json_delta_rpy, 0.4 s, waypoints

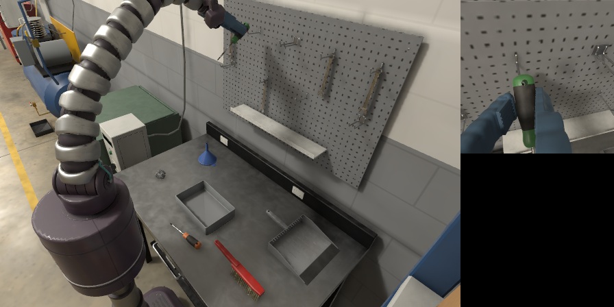R 803 127 781, 81 -24 -53, -15 -97 21, 30. Camera -38 -758 1083, 52 59 -62, 76 -65 2

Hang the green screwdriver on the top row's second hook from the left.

{"arm": {"position": {"x": 4.8, "y": -0.1, "z": -7.9}, "grip": 0.00}}
